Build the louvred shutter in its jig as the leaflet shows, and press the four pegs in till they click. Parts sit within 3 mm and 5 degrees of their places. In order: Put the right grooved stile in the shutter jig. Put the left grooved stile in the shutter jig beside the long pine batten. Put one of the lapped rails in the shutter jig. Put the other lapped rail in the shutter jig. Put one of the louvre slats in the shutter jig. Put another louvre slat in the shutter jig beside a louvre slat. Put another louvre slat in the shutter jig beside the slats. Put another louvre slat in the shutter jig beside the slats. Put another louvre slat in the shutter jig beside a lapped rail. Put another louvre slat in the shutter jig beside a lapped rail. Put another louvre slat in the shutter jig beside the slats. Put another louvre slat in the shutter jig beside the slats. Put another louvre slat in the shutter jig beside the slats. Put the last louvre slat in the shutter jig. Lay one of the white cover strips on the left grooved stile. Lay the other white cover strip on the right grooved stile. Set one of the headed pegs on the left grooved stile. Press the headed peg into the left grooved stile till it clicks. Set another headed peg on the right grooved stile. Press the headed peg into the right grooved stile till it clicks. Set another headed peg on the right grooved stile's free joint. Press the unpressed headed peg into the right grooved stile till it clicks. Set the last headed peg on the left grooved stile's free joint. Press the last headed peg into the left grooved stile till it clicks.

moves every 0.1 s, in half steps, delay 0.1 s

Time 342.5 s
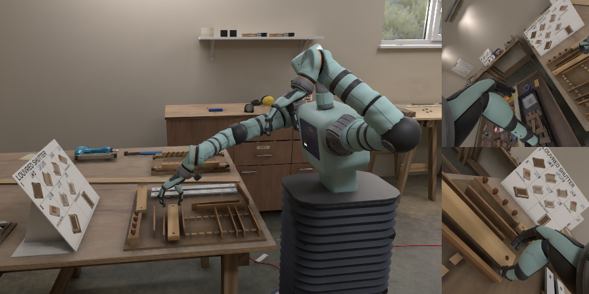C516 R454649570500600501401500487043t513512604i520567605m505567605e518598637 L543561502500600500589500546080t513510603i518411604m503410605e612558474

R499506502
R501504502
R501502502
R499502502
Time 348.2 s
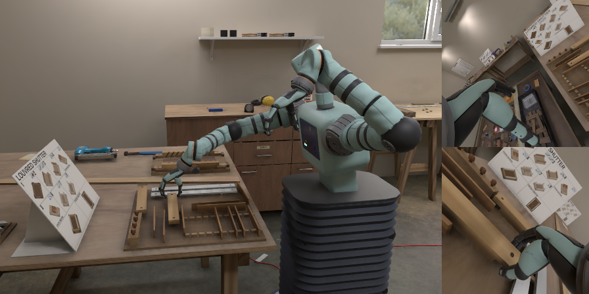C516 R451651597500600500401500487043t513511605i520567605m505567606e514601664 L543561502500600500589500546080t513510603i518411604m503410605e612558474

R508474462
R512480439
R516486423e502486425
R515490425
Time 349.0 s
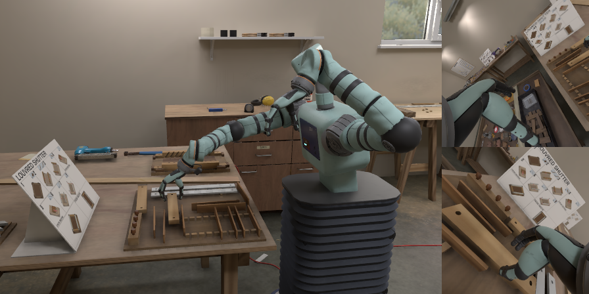C516 R454645576500600501401500487043t513511605i520567605m505567606e515597645 L543562502500600500589500546080t513510603i518411604m503410605e612558474

hold
hold
R501510502498498501500
R501522502498496501500
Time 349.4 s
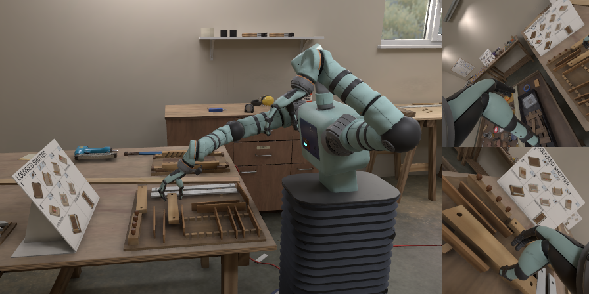C516 R454645576500600500401500487043t513511605i520567605m505567606e515597644 L543561502500600500589500546080t513510603i518411604m503410605e612558474

R501526502
R501524502
R503514503
hold
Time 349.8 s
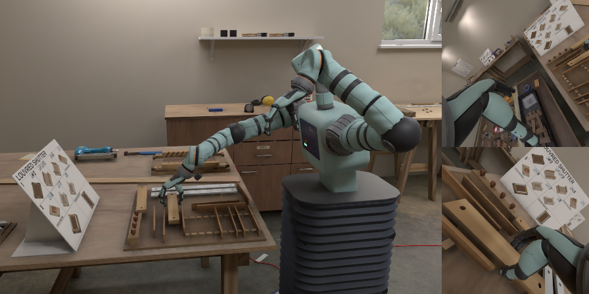C516 R454651576500600500401500485043t513511605i520567605m505567606e516600644 L543561502500600500589500546080t513510603i518411604m503410605e612558474

hold
R502496501
Rt500504500i500497500m500496500
Rt500506500i500495500m500494500
Ri500495500m500494500
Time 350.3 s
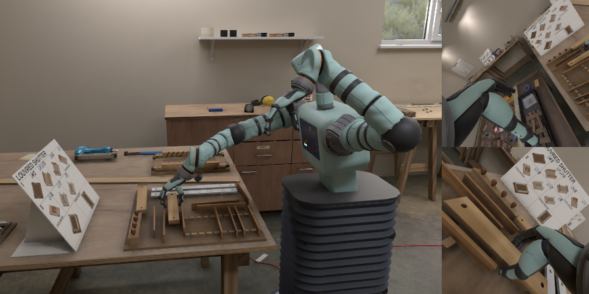C516 R454652576500600500401500485042t513512605i520566605m505566606e516600644 L543561502500600500589500546080t513510603i518411604m503410605e612558474

Rt500500499i500495500m500494500
Rt500499500i500497500m500499499
Rt500510498i500496499m500495498
Rt501521496i499494498m500493497
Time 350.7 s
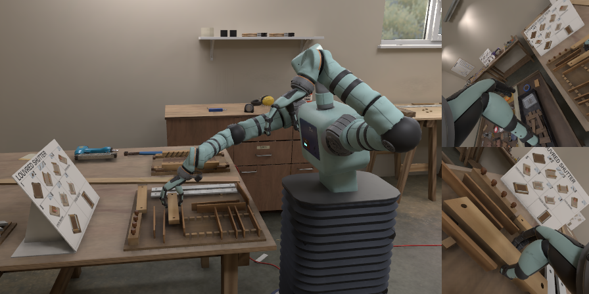C516 R454652576500600500401500485035t513513604i520561606m505561606e516600644 L543561502500600500589500546080t513510603i518411604m503410605e612558474

Rt502527493i499490498m500489497
R503492503t502525493m500489496
R503480503i499488497m500487496
R502464501
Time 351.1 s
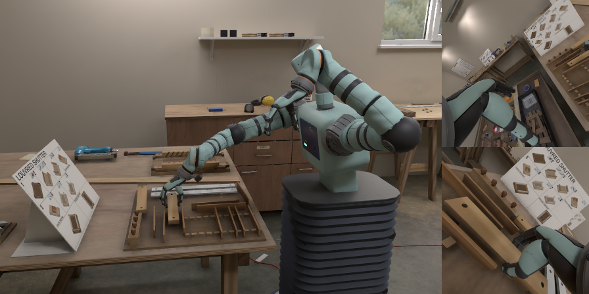C516 R454652576500600500401500485032t513517604i520561605m506561605e516600644 L543561502500600500589500546080t513510603i518411604m503410605e612558474

R502446501
R502430506
R508414523e487460527
R515408548e482458555
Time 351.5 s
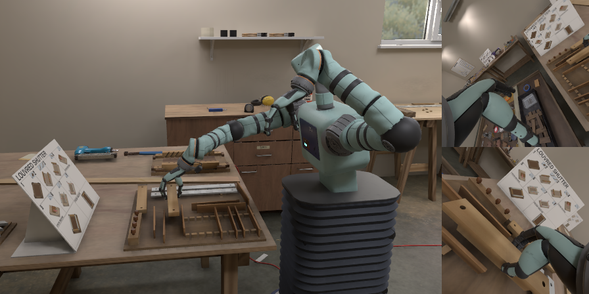C516 R454641576500600500401500485031t513517604i520561605m506561605e515596646 L543561502500600500589500546080t513510603i518411604m503410605e612558474

R526440584e486480593
R535476617e497500623
R539494632501500498500
R541498634
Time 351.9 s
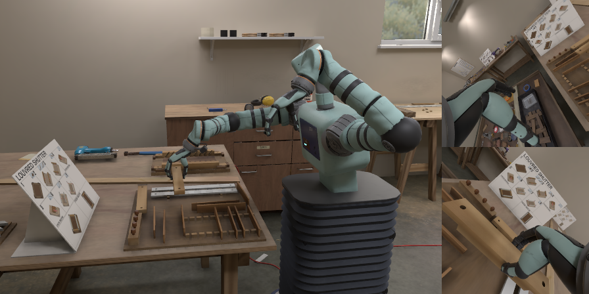C516 R459629593499600499401499485031t513517604i520561605m506561605e512591666 L543562502500600501589500546080t513510603i518411604m503410605e612558474

R541498632
R541498632
R541500632
R541498634
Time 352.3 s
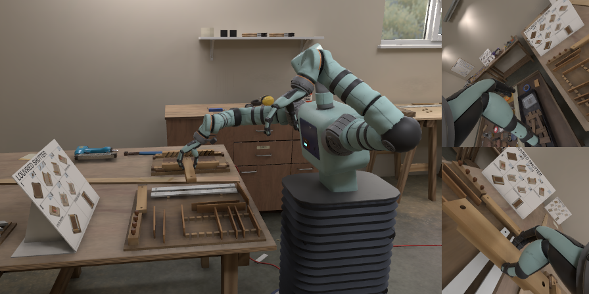C516 R467629618499600500401499485031t513517604i520561605m506561605e520591695 L543561502500600501589499546080t513510603i518411604m503410605e613558474

R539498634501502498500
R539498634
R541498632
R540498630t503524493m499487496
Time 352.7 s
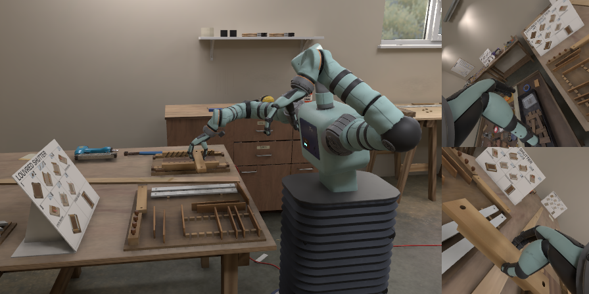C516 R476629651499600500401499486031t513517604i520561605m506561605e538585719 L543561503500600500589500546080t513510603i518411604m503410605e613558474

R541498632
R541496632
R541496632
R540496630499502498500
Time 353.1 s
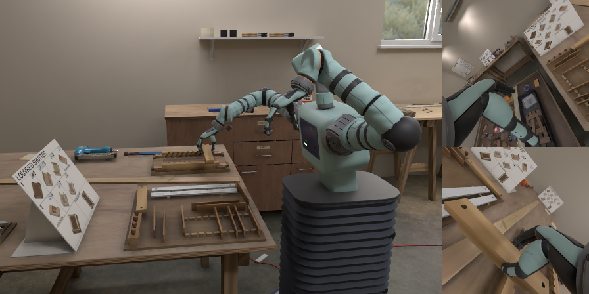C516 R484629676500600500401500486031t514517604i520561605m506561605e562569732 L543561503500600500589500546080t513510603i518411604m503410605e613558474

R540496630
R538498629
R536504621e540466489
R532516607
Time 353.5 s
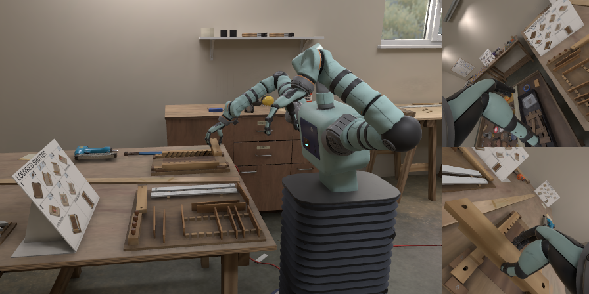C516 R494629708500600499401500486031t514517604i520561605m506561605e578550730 L543561503500600500589500546080t513510603i518411604m503410605e612558474

R523534577
R515548546
R508548521
R505538505
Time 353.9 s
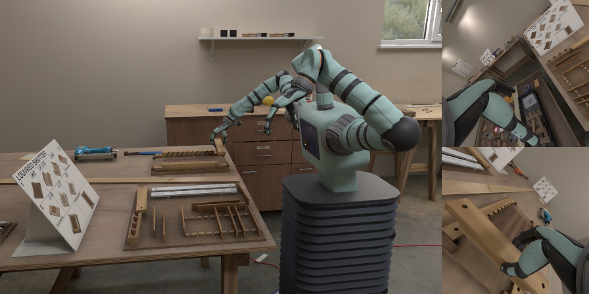C516 R498635725500600499401500487031t514517604i520561605m506561605e581551731 L543561503500600500589500546080t513510603i518411604m503410605e612558474

R504520499
hold
hold
hold
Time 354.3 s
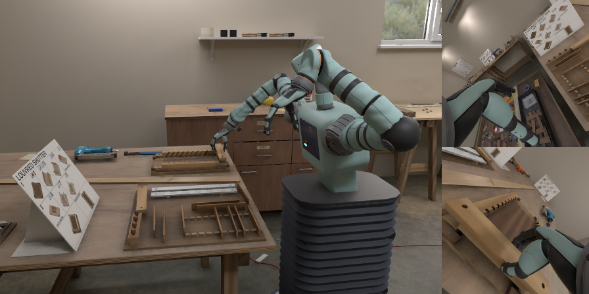C516 R499643727501600500401500487031t514517604i520561605m506561605e579554732 L543561503500600500589500546080t513510603i518411604m503410605e612558474

hold
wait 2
R501496498
hold
hold
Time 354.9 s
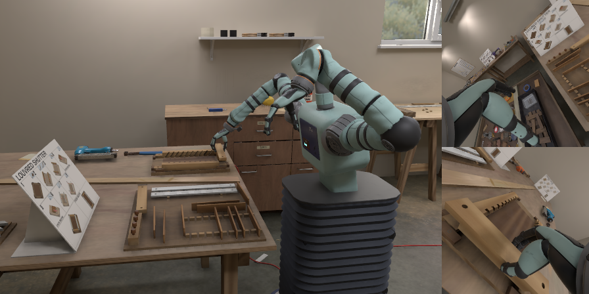C516 R499643727501600500401501486031t514517604i520561605m506561605e579554732 L543561503500600500589500546080t513510603i518411604m503410605e612558474

hold
R500498500494500493500
R501502502489498489500t501524493m499488496
R500504500491498490500
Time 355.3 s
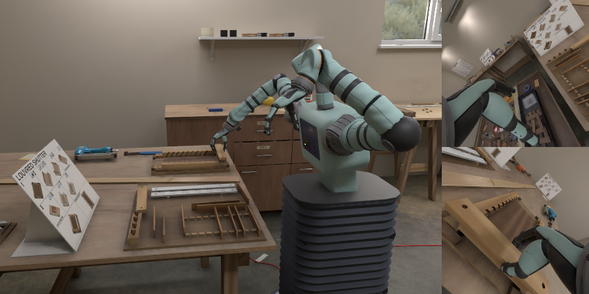C516 R499643727504600497401504486031t514517604i520561605m506561605e579554732 L543561503500600500589500546080t513510603i518411604m503410605e612558474

R500504500496498495500
R502504499499498496500
R502504501500500494500
R501500504
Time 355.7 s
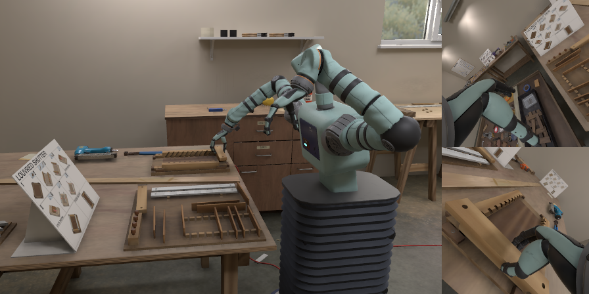C516 R499645727509599494402508484031t514517604i520561605m505561605e577557733 L543561503500600500589500546080t513510603i518411604m503410605e612558474

R501498504501500498500
R501500502504500499500
R502500499506500500500
R501498498
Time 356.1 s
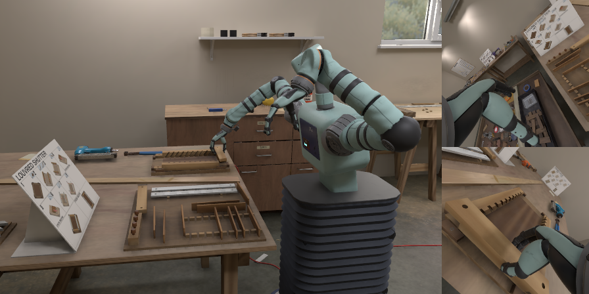C516 R499646727511599495402510485031t514517604i520561605m505561605e576558733 L543561503500600500589500546080t513510603i518411604m503410605e612558474

R499498498502500501500
R499498498501500504500
R499496498498500509500
R501498498497500511500
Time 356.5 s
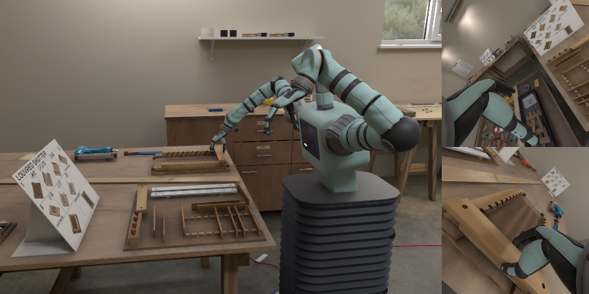C516 R498646727509600498402509485031t514517604i520561605m505561605e576558733 L543561503500600500589500546080t513510603i518411604m503410605e612558474

R501502498499500513500t500525493
R504506499499500511500
R504510499
R502510499
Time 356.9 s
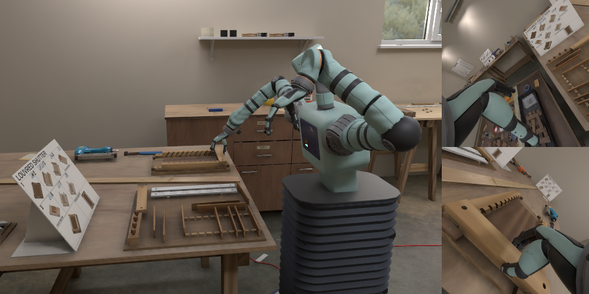C516 R498648727501600496401500485031t513516604i520560605m505560605e577557733 L543561503500600500589500546080t513510603i518411604m503410605e612558474

R502508501
R502502499501500502500
hold
hold
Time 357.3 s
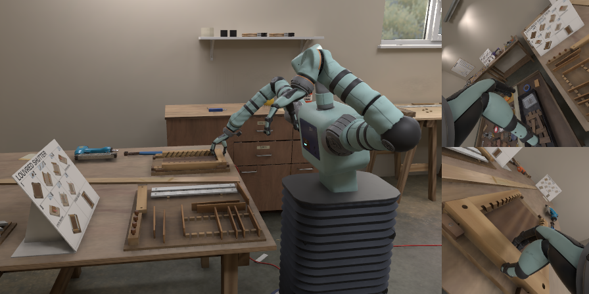C516 R498650727500600497401500485031t513516604i520560605m505560605e576558733 L543561503500600500589500546080t513510603i518411604m503410605e612558474

hold
R502498499t500513497i500495499m500494498
Rt500501500i500500501m500499500
Rt500499500i500501500m500501500
Rt500499500i500501500m500501500
Rt500498500i500502500m500502500
Rt500498500i500503500m500503500
Rt500495500i500505500m500505500
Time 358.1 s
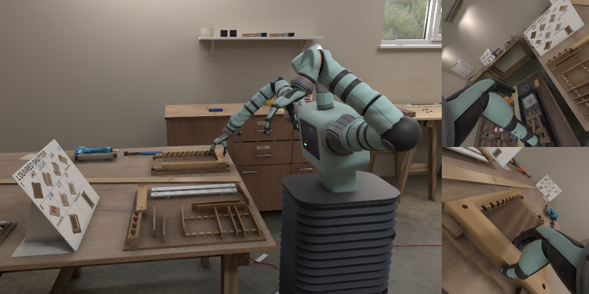C516 R498650727500600497401500485036t513514605i520562605m505562605e576558733 L543561503500600500589500546080t513510603i518411604m503410605e612558474

Rt500497500i500503500
Rt500499500i500502500
Rt500501500
R502490499
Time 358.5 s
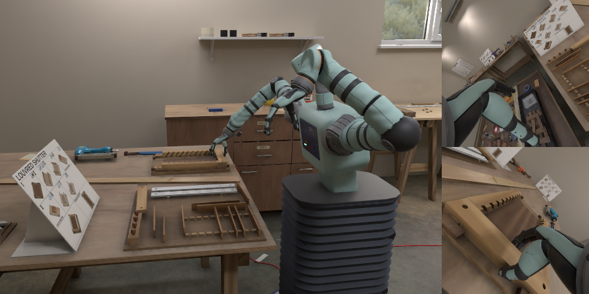C516 R498650727500600496401500485044t513510605i520567605m505567605e576558733 L543561503500600500589500546080t513510603i518411604m503410605e612558474

R502480499
R502466499
R502452499
R502438499
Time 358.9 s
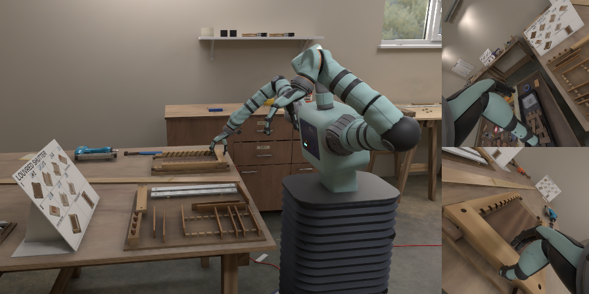C516 R498646727500600497401500485043t513511605i520567605m505567605e578556733 L543561503500600500589500546080t513510603i518411604m503410605e612558474

R504426499
R502432499
R502452499
R502472499
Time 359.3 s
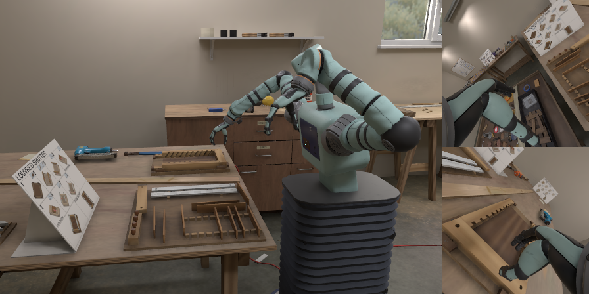C516 R498632727500600497401500485043t513511605i520567605m505567605e583550731 L543561503500600500589500546080t513510603i518411604m503410605e612558474

hold
hold
hold
R502496499 B501504504
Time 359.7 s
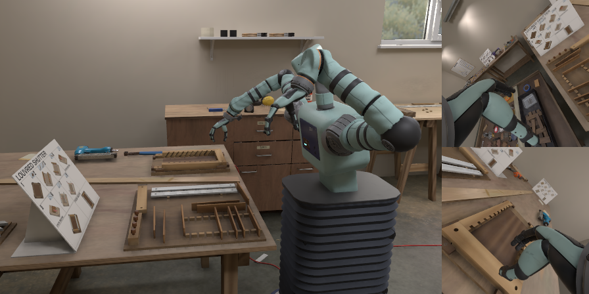C516 R498629727500600497401500485043t513511605i520567605m505567605e584549730 L543561503500600500589500546080t513510603i518411604m503410605e612558474

B503515516
B505530532
B506542545
B507550553
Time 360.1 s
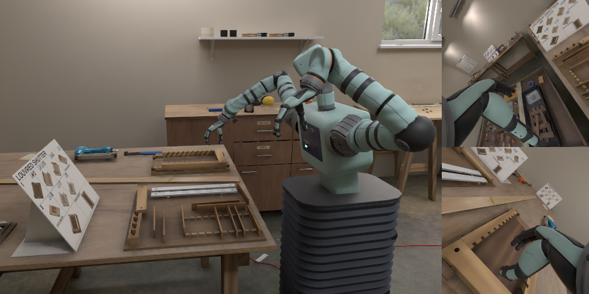C516 R490630711501600496402500478043t513511605i520567605m505567605e578549721 L550561491500600499586500552080t513510603i518411604m503410605e619558467

B507552554
B507547550
B506537540
B504524525
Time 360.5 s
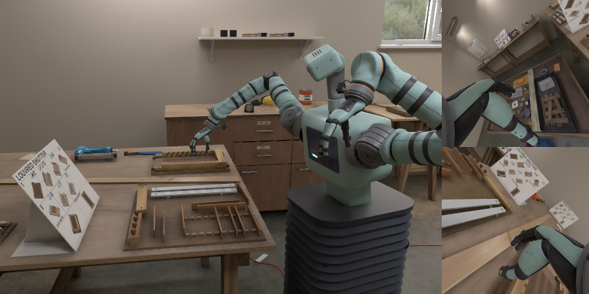C516 R476628665501600497407500463043t513511605i520567605m505567605e561549692 L570562456500600501576499565080t513510603i518411604m503410605e641558447

B501509510
hold
hold
hold
